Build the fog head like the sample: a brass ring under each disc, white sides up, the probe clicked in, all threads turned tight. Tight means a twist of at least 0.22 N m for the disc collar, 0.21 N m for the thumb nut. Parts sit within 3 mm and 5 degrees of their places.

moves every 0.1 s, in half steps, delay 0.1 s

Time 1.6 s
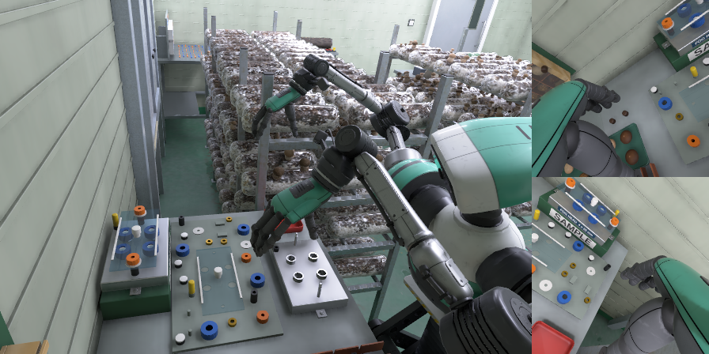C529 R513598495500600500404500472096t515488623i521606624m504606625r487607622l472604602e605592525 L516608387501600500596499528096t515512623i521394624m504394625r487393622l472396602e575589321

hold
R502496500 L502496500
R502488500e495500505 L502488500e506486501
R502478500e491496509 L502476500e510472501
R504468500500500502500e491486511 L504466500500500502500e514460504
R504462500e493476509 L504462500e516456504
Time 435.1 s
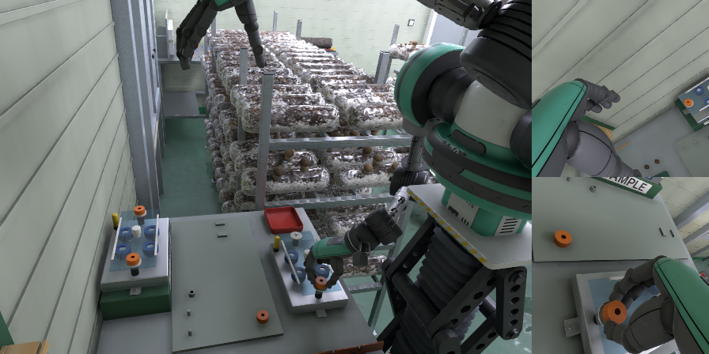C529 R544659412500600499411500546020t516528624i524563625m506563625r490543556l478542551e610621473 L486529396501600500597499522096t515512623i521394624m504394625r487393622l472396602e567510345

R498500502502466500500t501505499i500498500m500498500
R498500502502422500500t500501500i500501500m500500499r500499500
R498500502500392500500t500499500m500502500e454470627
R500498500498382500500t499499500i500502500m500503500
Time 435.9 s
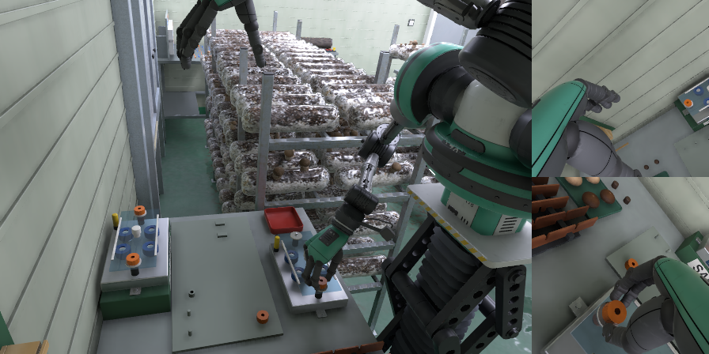C529 R544659412500600502440501420030t515523625i524568625m506568625r490542556l478542551e588606509 L486529396501600500597499522096t515512623i521394624m504394625r487393622l472396602e567510345

R500498500498386500500i500502500r500499504l500499503
R500496502496390500500t500501500r500498508l501498506
R498496502498392500500r500499506l501499504
R498498500498390500500l500500502
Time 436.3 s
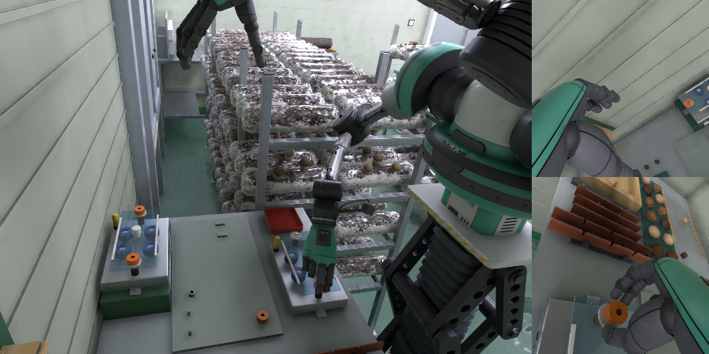C529 R543659412499600501513501401031t516524625i524570625m506569625r490540563l478540556e569594512 L485529396501600500597499522096t515512623i521394624m504394625r487393622l472396602e567510345

R500498498498388498500r500500502l500500502
R502496498498384498500r500500502
R502496498498382500500
R502498498500380500500l500500502
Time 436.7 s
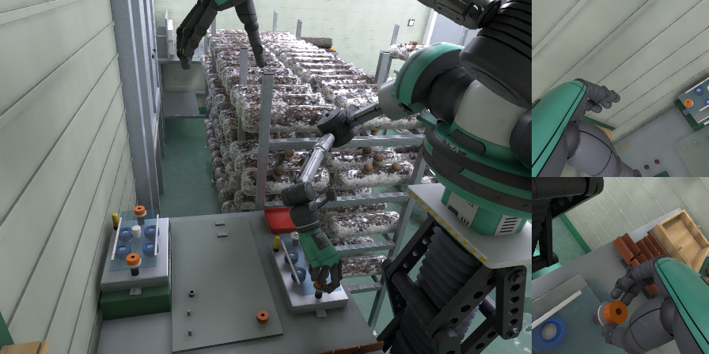C529 R544659412499600500575501434030t516524625i524570625m506569625r490540565l478540558e556594499 L485529396501600500597499522096t515512623i521394624m504394625r487393622l472396602e567510345

R500498498500382500500
R500498500500382500500l501500501
R500496500500402500500
R502496500502446500500
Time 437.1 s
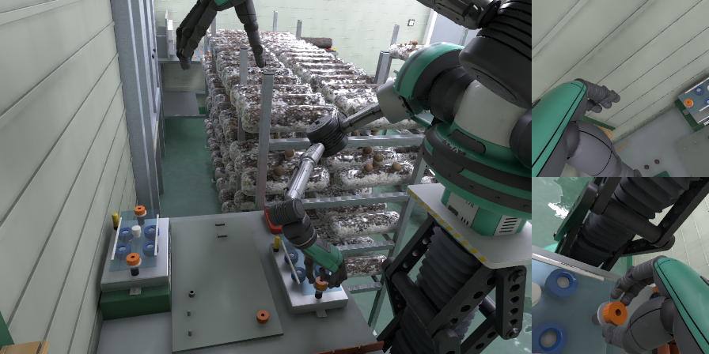C529 R544658412500600499599500511030t516524625i524570625m506569625r490540566l479540559e547593482 L485529396501600500597499522096t515512623i521394624m504394625r487393622l472396602e567510345

R502498500502482500500
hold
hold
R500500500t499506500i500495500m500495500
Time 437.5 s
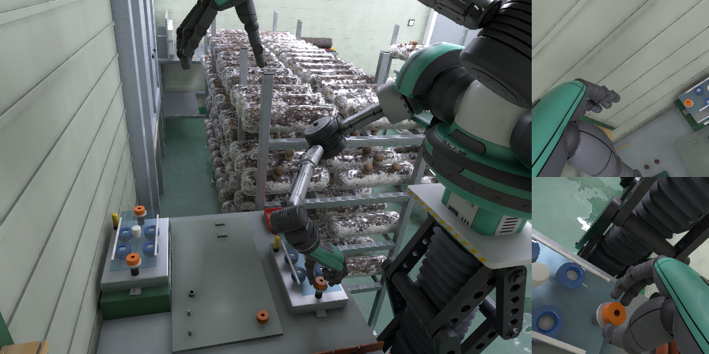C529 R544658412500600500599500514030t516524625i524570625m506569625r490540566l479540559e546593480 L486529396501600500597499522096t515512623i521394624m504394625r487393622l472396602e567510345

R500500498500502500500
R500500498500504500500t500506500i500495500m500495500
Rt500500499i500495500m500495500
R502500500500502500500t500502499i500499500m500499500
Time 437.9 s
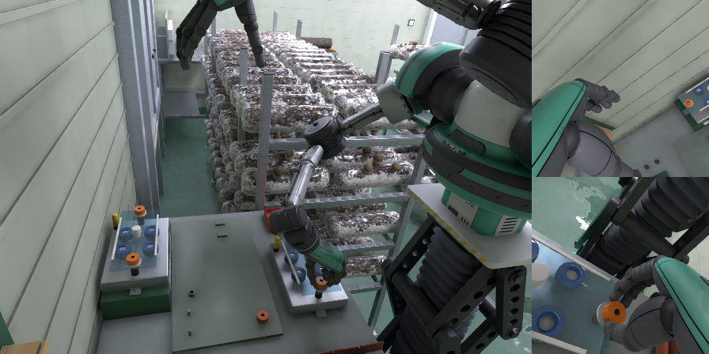C529 R544658412500600500599500513022t515527625i524564626m506565626r490540566l479540559e547593480 L485529396501600500597499522096t515512623i521394624m504394625r487393622l472396602e567510345

R500500500500510500500t500508498i499498499m500498499
R500500500500548500500t501515497i499497499m500496498r500500497l500500497
R500500500500588498500t501517495i499494498m499494497
R502500500500610498500t502516496r500500497e541506588
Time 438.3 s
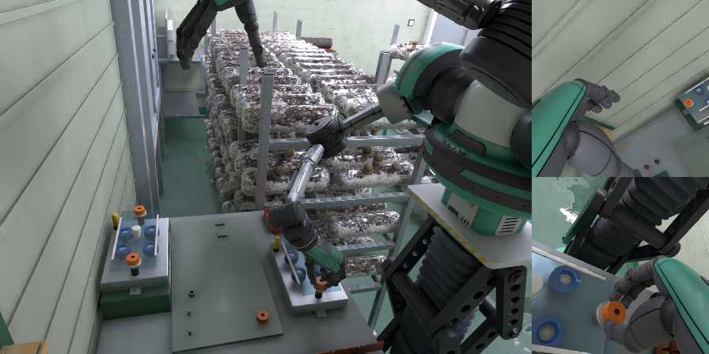C529 R543659411500600500598500481020t514529624i524564625m506564625r490540563l479540557e550594487 L485529396501600500597499522096t515512623i521394624m504394625r487393622l472396602e567510345

R502500500498616500500i499493498m500494498r500500497l501500498
R502500500498616500500m500494498l501501498
R502500500498616500500r500500497l500501498
R502500498500616500500r500500497l500500498
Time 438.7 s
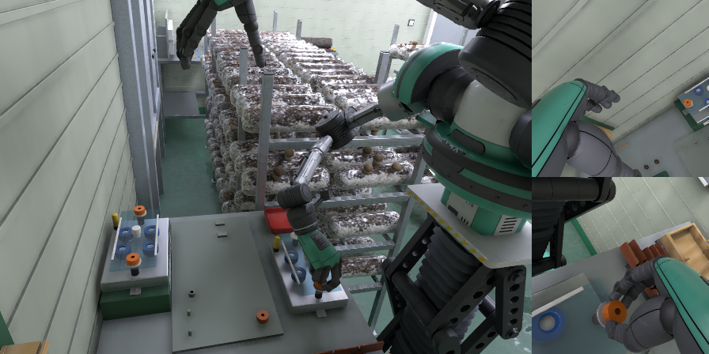C529 R543659412500600501552501415019t514530624i524564625m506564625r490540560l479540555e560594505 L486529396501600500597499522096t515512623i521394624m504394625r487393622l472396602e567510345

R502500498498616498500e567502559
R500500498498614500500t504515496r500501497l500501498e580522540
R502500498500612500500
R502500498500612500500
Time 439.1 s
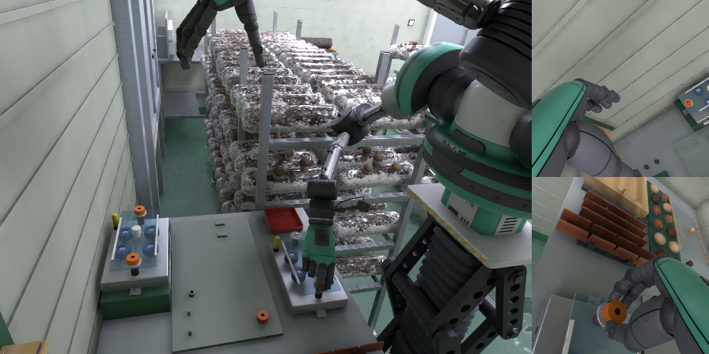C529 R544659412501600501465501406019t514529624i524564625m506564625r490541557l478541552e575598513 L485529396501600500597499522096t515512623i521394624m504394625r487393622l472396602e567510345

R500500498500616500500i498492498r499501499l500501499
R498500500500618502500
R498500500500618502500
R498500500502618502500r500502499
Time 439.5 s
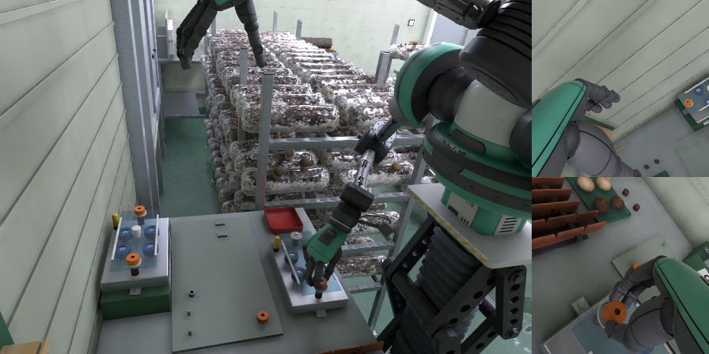C529 R544659412501600500412501453019t515529624i524564625m506563625r490542556l478542551e596612503 L486529396501600500597499522096t515512623i521394624m504394625r487393622l472396602e567510345

R498500502502618500500
R498500502502618500500e563542369
R498500502502612500500e534528375
R500500500502576500500
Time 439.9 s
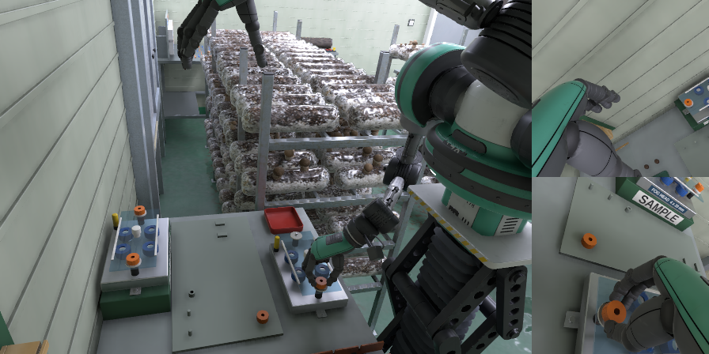C529 R544659412500600499408500539019t515529625i524564625m506563625r490543556l478542551e610621478 L486529396501600500597499522096t515512623i521394624m504394625r487393622l472396602e567510345

R500500502502532500500
hold
hold
R498500502502454500500t501512497i499494498m500496499
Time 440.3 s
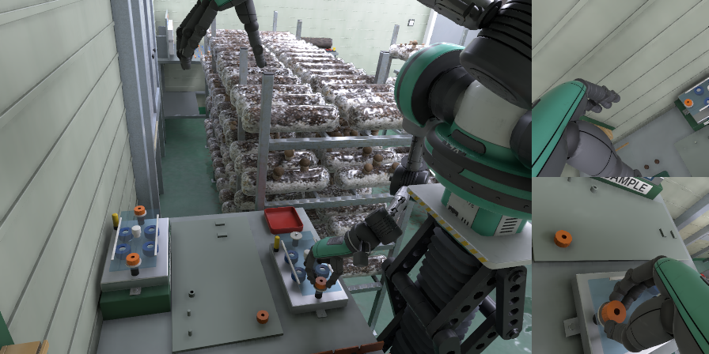C529 R544659412500600500411500545019t516529625i524564625m506563625r490543556l478542551e610621474 L486529396501600500597499522096t515512623i521394624m504394625r487393622l472396602e567510345

R498500500502408500500t500505499i500498499m500499499e462482608
R498500500500384500500t499500500i500501500m500501500
R498500500500382500500t499499500i500501500m500502500
R500500500498382502500t500498500i500502500m500502500e417438617
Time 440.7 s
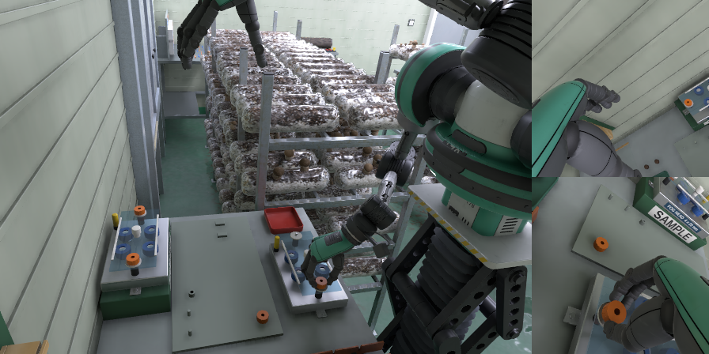C529 R544659412500600501406501465023t516527625i524566625m506564625r490543556l478542551e601616496 L486529397501600500597499522096t515512623i521394624m504394625r487393622l472396602e567510345

R502498498498382502500t500498500i500502500m500503500
R502498498500380500500t499496499i500504500m500504500r500499501l500500501
R502498498500382500500m500504500r500498504l500498503
R500498502498388500500t499498500r500499503l501497504
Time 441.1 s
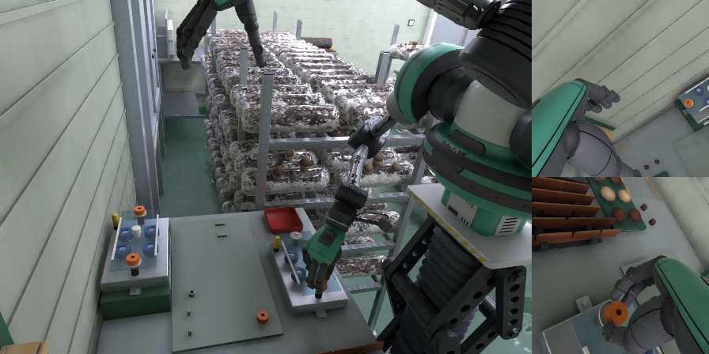C529 R544659411500600502454501411030t515524624i524569625m506568625r490542557l478542552e580601512 L486529396501600500597499522096t515512623i521394624m504394625r487393622l472396602e567510345

R498496502496392500500r500498506l500499504
R498496502498392500500t500501500r500499504l500500502
R498498500498390500500r500500504l500500502
R500498498498386498500r500500502
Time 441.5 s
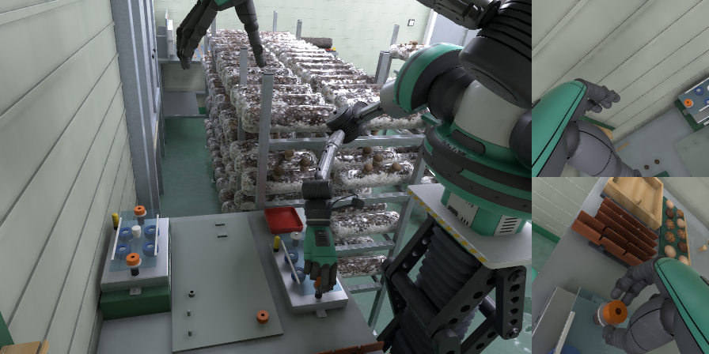C529 R543659412499600501538501407031t515524624i524570625m506569625r490541563l478540557e564593510 L485529396501600500597499522096t515512623i521394624m504394625r487393622l472396602e567510345

R502498498498382498500r500500502l500500502
R502496498500382500500r500500502
R500496498500382500500r500500502
R500498498500382500500l501500501
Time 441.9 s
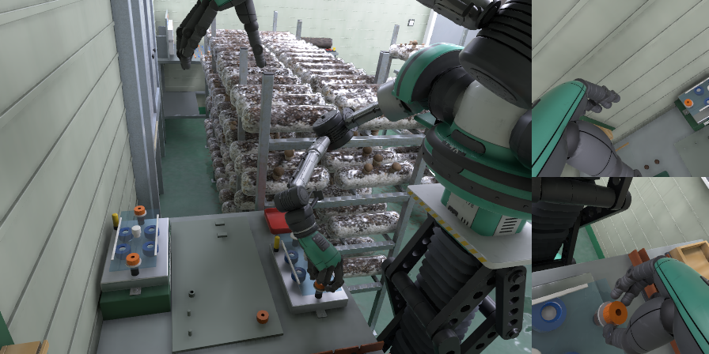C529 R544659412499600500590501456031t515524624i524570625m506569625r490541565l478540558e552594493 L485529396501600500597499522096t515512623i521394624m504394625r487393622l472396602e567510345

R502498500500382500500
R502498500502414500500
R500498500502460498500l500499501
hold
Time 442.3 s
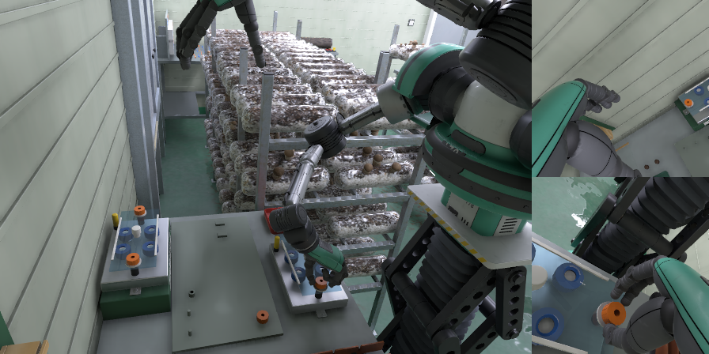C529 R544659412500600500599500513031t515524624i524570625m506569625r490541566l478539559e546593480 L485529396501600500597499522096t515512623i521394624m504394625r487393622l472396602e567510345

R500498502500498500500
hold
R500500500t500501500i500499500
Rt500506500i500495500m500494500
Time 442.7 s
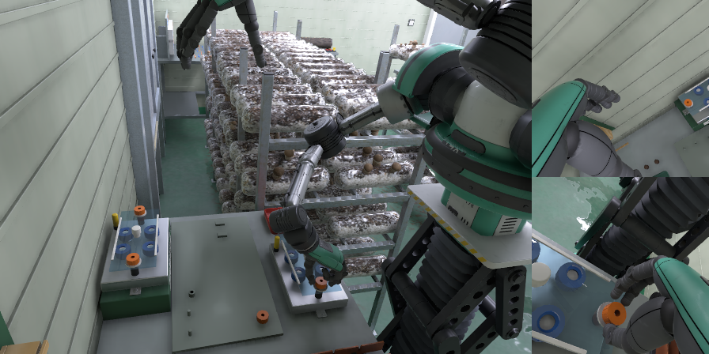C529 R544658412500600500599500514030t515524624i524569625m506569625r490541566l478539560e546593480 L485529396501600500597499522096t515512623i521394624m504394625r487393622l472396602e567510345

R502502498500502500500t500505500m500491500
Rt500504500i500495500m500496500
R502500500500502500500t500499500i500495500m501499500
R500500500500504500500t500502500i499499500
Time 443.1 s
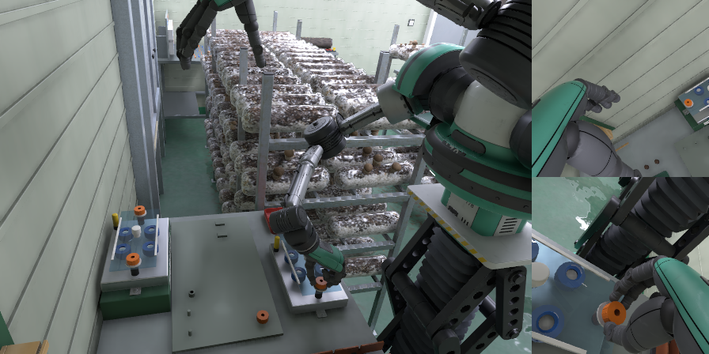C529 R544659412500600500599500513023t515527625i524564626m506564625r490541566l478539560e546593480 L485529396501600500597499522096t515512623i521394624m504394625r487393622l472396602e567510345

R500500500500504500500t500508498i499498499m500496499r500500499l501500499
R500500500500534500500t501512497i499497498m499495498r500500497l501500497
R500500500500578500500
R500500500500608498500i499495499m500495499r500500497l501500497
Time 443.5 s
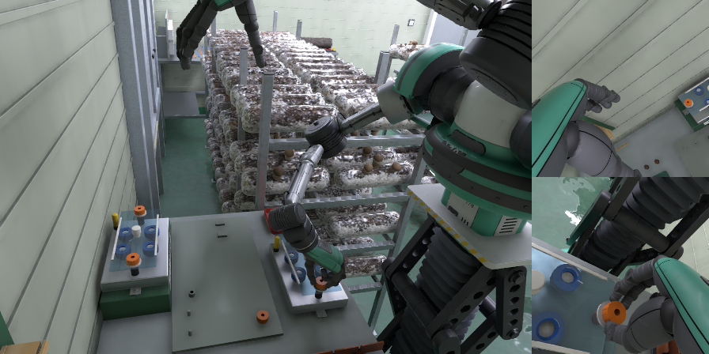C529 R544659411499600500599501486020t515528624i524564625m506563625r490541564l479539557e549594486 L485529396501600500597499522096t515512623i521394624m504394625r487393622l472396602e567510345

R502498500498614498500t502512497i499494499m500495499r500500497l501501498
R502498500498616500500t502513497i499493499m500494498l501501498e551494591
R502500500500616500500t502514496i499493498m500493497r500500497l500500498
R500500500500616500500l500500498
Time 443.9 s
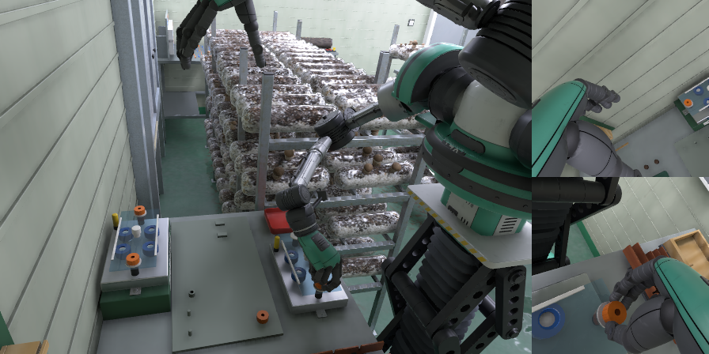C529 R543659412500600501548501412019t514529624i524564625m506562625r490540560l479540554e559594504 L485529396501600500597499522096t515512623i521394624m504394625r487393622l472396602e567510345

R500500500498616500500t503514496r500500497l500500498e564500565
R502498500498614500500l500501498e579520546
R502500500498612500500
R502500500500612500500r499501498l500501499
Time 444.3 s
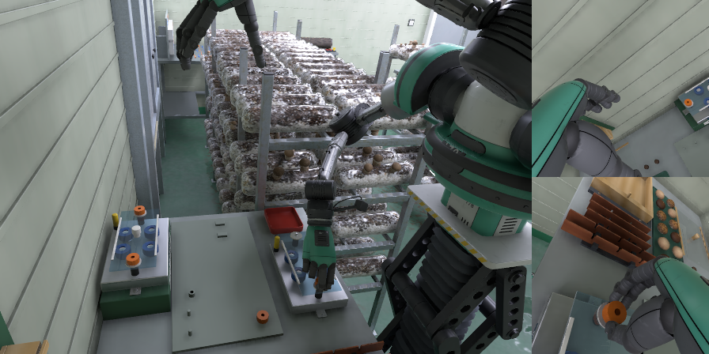C529 R543659412500600501480501402019t514529624i524564625m506563625r490540558l479541552e574597513 L485529396501600500597499522096t515512623i521394624m504394625r487393622l472396602e567510345

R500498500500614500500e604564477
R500500500500616500500
R500500500500616502500t504514496r500502499l500501499
R500500500502618502500
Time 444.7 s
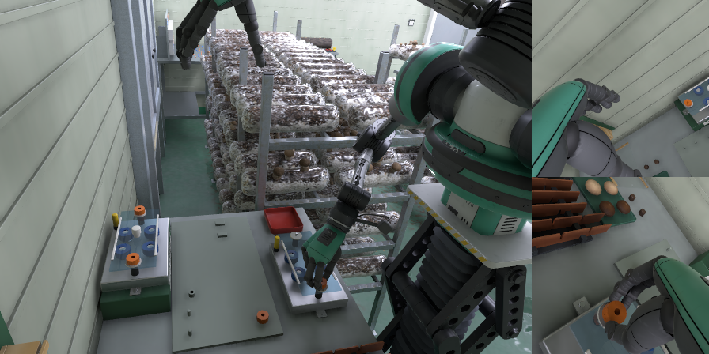C529 R544659412501600499415500447019t514529624i524564625m506562625r490542556l478541551e595611505 L486529396501600500597499522096t515512623i521394624m504394625r487393622l472396602e567510345

R500500500502618500500e585560382
R498500500502618498500
R500500500502616498500e537532370
R500498500502588500500
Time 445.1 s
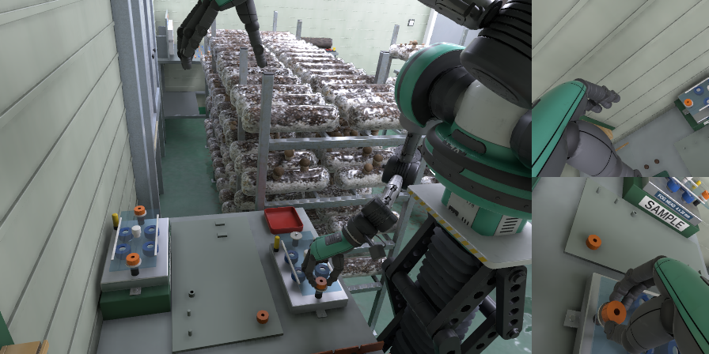C529 R544659412501600499404501527019t516528624i524564625m506562624r490543556l478542551e610620480 L486529396501600500597499522096t515512623i521394624m504394625r487393622l472396602e567510345

R500498500502544500500
hold
hold
R498500500502454500500t502510498i499495499m500496499
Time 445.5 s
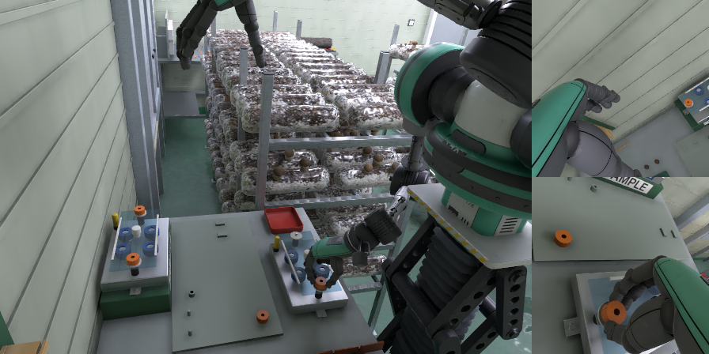C529 R544659412500600500410501543020t516528624i524564625m506562625r490543556l478542551e610621474 L486529396501600500597499522096t515512623i521394624m504394625r487393622l472396602e567510345

R498500500502408502500t500503500i500499500m500499500e462482608
R500498500500384502500t499500500i500501500m500501500
R500498498500382500500t499499500i500501500m500502500
R500500498500382500500t499498500i500502500m500502500e415438614
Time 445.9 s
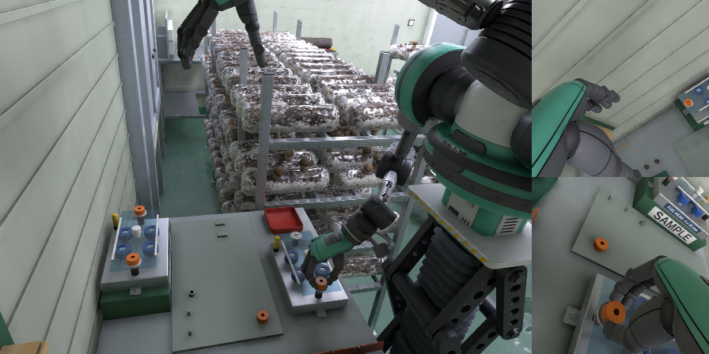C529 R544659412500600501403500475023t516527625i524565625m506563625r490543556l478542551e601615497 L486529396501600500597499522096t515512623i521394624m504394625r487393622l472396602e567510345

R502500498498382500500t499498500i500502500m500503500
R502498498498382500500t500497500i500503500m500504500
R502498498498382500500m500503500
R500498500498388500500t500499500i500502500m500503500r500499502l500499501
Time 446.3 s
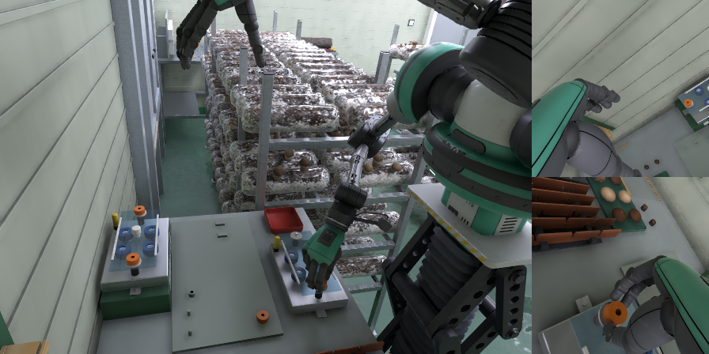C529 R544659411499600501455501411029t516524625i524568625m506567625r490543556l478542551e580601513 L486529396501600500597499522096t515512623i521394624m504394625r487393622l472396602e567510345

R498498502498392500500m500502500r500497503l501497503
R498498502498392500500i500501500r500498506l500499504
R500498500498390498500m500501500r500499504l500499503e437490458
R500498498500388498500l500499506
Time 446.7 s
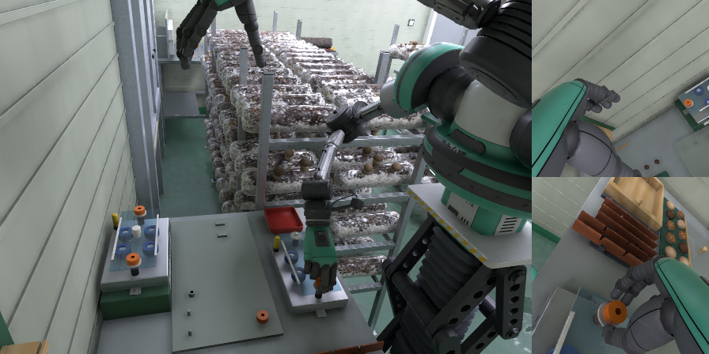C529 R544659412499600501539501408031t516524625i524569625m506569625r490540561l478540555e564593509 L485529396501600500597499522096t515512623i521394624m504394625r487393622l472396602e567510345

R502498498500384500500r500500502
R502496498500382500500r500500502
R502498498500382498500r500500502
R500498498500382498500r500500502
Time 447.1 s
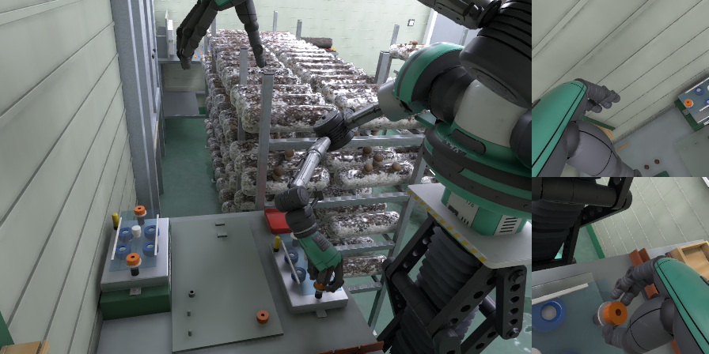C529 R544659412499600500590501456031t516524625i524569625m506569625r490540563l478539559e553594493 L485529396501600500597499522096t515512623i521394624m504394625r487393622l472396602e567510345

R500498500500382500500r500500502
R502496500502414500500r500500502l501500500
R502498500502460500500
hold
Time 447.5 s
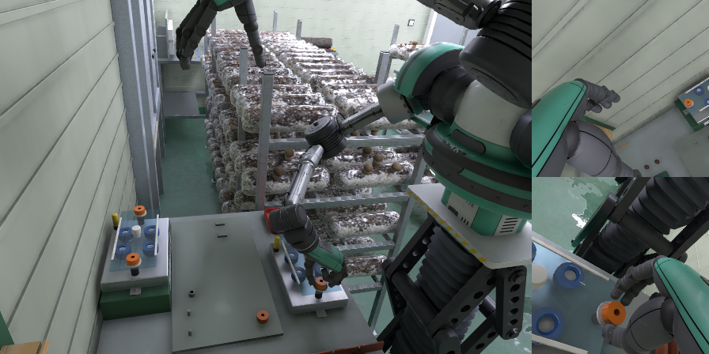C529 R544659411500600500599501514031t516524625i524569625m506569625r490540566l479539559e547593480 L485529396501600500597499522096t515512623i521394624m504394625r487393622l472396602e567510345

hold
Rt499502500i500498500
Rt499506500i500495500m500494500
R500500498500502500500i500495500m500491500
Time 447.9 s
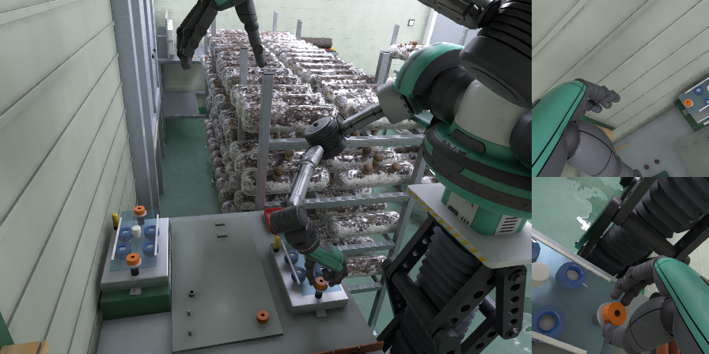C529 R544659412500600500599500514028t515525625i524567626m506568625r490540566l479539559e547593480 L485529396501600500597499522096t515512623i521394624m504394625r487393622l472396602e567510345

R500500498500504500500t500503500i500494500m500496500
Rt500500499i500495500m500495500
R500500500500510500500t500506498i499498499m500499499
R500500500500548500500t501512497i499497498m500496498r500500497l500501498
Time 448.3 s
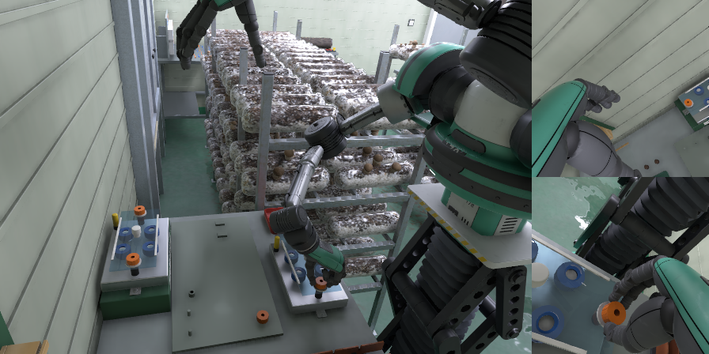C529 R544659412500600500599500510022t515526624i524563626m506563625r490540566l479539559e547593481 L486529396501600500597499522096t515512623i521394624m504394625r487393622l472396602e567510345

R500500500500588498500t501513497i499497498l501500497e526506568
R500500502500610498500i499496499r500500497l501500497
R502498500500616498500t502513497i499495499m500496499r500500497l501500497
R502498500500616500500t503514496i499494498m500495498r500500497
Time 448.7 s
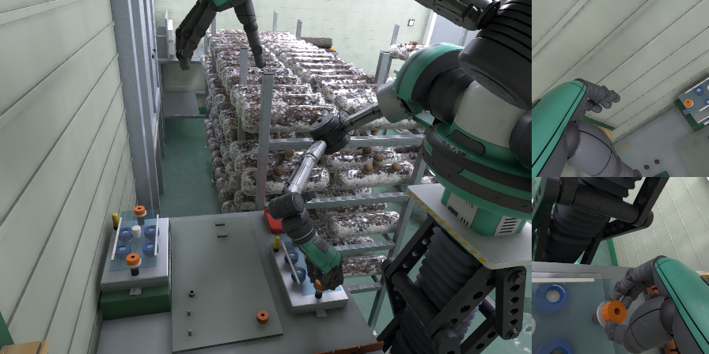C529 R543659411500600501582501443020t514529624i524564625m506563625r490540562l479539556e554595496 L485529396501600500597499522096t515512623i521394624m504394625r487393622l472396602e567510345

R502500500498616500500i499493498m500494498r500500497l500500498
R502500500498616500500r500500497l500500498
R502498498498616500500l500500498e567502561
R502498498498614500500r500501498l500501498e580520540
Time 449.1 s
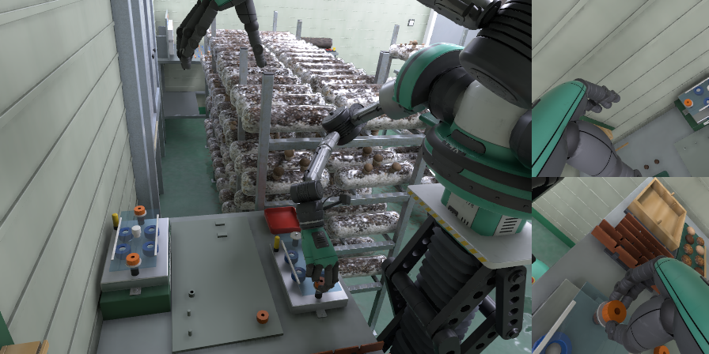C529 R543659412500600501514501401019t514529624i524564625m507563625r490540559l479539553e567594511 L485529396501600500597499522096t515512623i521394624m504394625r487393622l472396602e567510345

R502500498498612500500
R502500498500612500500
R502498498500616500500r499501499l500501499
R500498498500618500500
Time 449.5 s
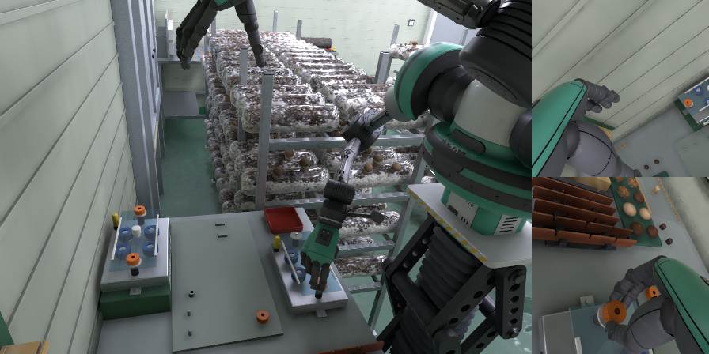C529 R544659412501600500438501421019t514529624i524564625m507563625r490541557l479540552e585604511 L485529396501600500597499522096t515512623i521394624m504394625r487393622l472396602e567510345

R500500500500618502500
R498500500502618502500t504514496r500501499l500501499
R498500500502618500500
R498500500502618498500e561542369
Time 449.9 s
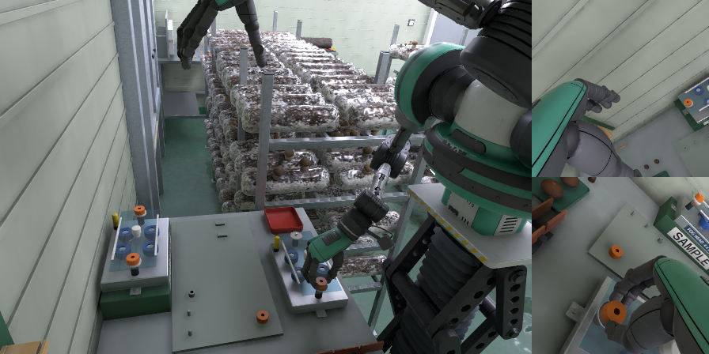C529 R544659412501600499400501503019t515529624i524564625m507562625r490542556l478542551e606618491 L486529396501600500597499522096t515512623i521394624m504394625r487393622l472396602e567510345

R500500500502612498500e532528375
R500498500502576500500
hold
hold
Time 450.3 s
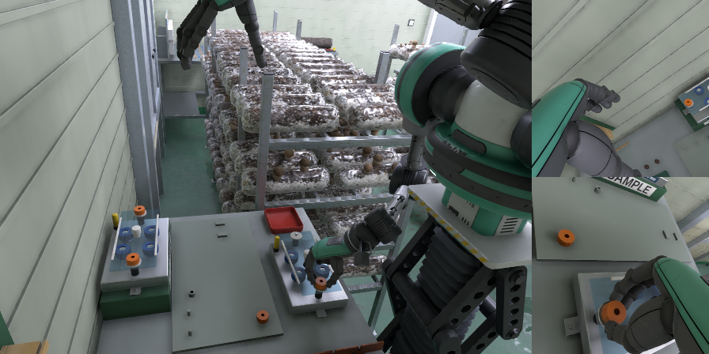C529 R544659412500600500411501545019t515529624i524564625m507562625r490542556l478542551e610621474 L485529396501600500597499522096t515512623i521394624m504394625r487393622l472396602e567510345

hold
R498498500502454500500t502508498i499496499m500497499
R496500500502408502500t500501500i500499500m500499500e464482606
R498498500500386502500t499499500i500501500m500501500
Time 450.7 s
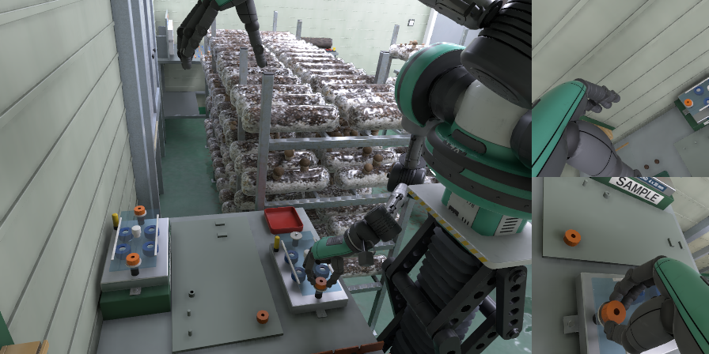C529 R544659412500600501400500506021t516527624i524564625m507562625r490542556l478542551e607620484 L486529396501600500597499522096t515512623i521394624m504394625r487393622l472396602e567510345

R500498498498384500500t499499500i500502500m500502500
R500498498498382500500t499499500i500503500m500503500e415438616
R502498496500382500500t499498500i500503500m500503500
R504500499500382500500t499497500m500504500
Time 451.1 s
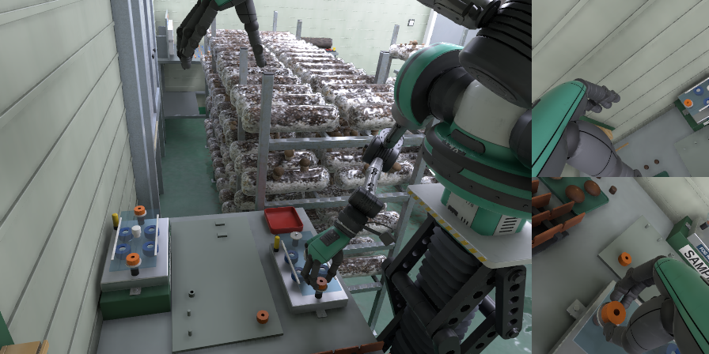C529 R544659411500600502429501430027t515525624i524567625m507566625r490542556l478542551e591609507 L485529396501600500597499522096t515512623i521394624m504394625r487393622l472396602e567510345

R502500498498382500500m500502500
R500498502498388500500t500499500i500501500m500503500r500499502l500499501
R498496502498392500500i500501500r500497503
R498498502498392498500i500501500r500499506l501498505
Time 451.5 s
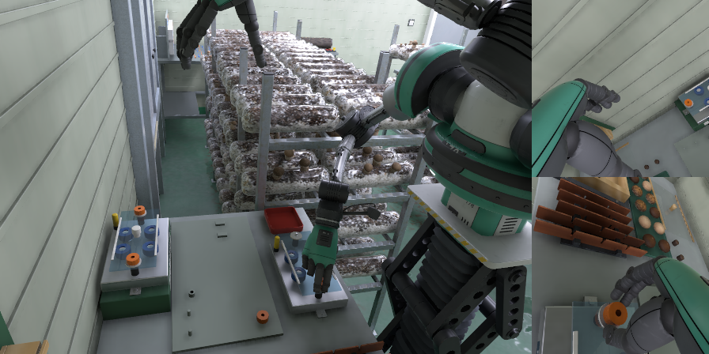C529 R544659412499600501491501400030t515523624i524569625m507569625r490541558l478541551e571595513 L485529396501600500597499522096t515512623i521394624m504394625r487393622l472396602e567510345

R500498500498390498500r500499504l501499503
R502498498498386498500r500500503l501499506
R502498498498384500500r500500502
R500498498500382500500r500500502l500499504
